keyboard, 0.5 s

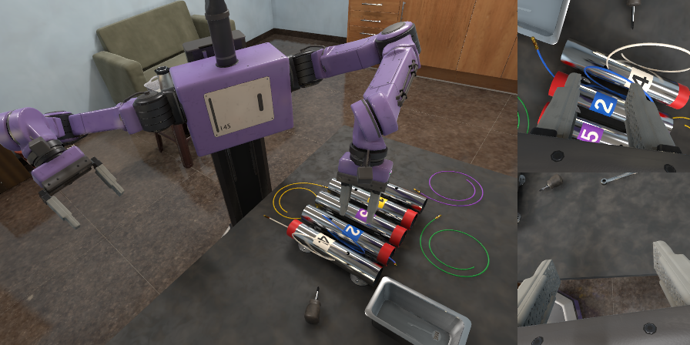R -394 429 444, 57 71 -42, -59 0 -81, 94. L 142 528 452, -13 96 -23, -87 0 49, 46. Base. Camera 737, -9 65 75, 99 13 0

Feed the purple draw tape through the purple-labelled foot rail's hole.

L> d41 f12 w25 k3 q34
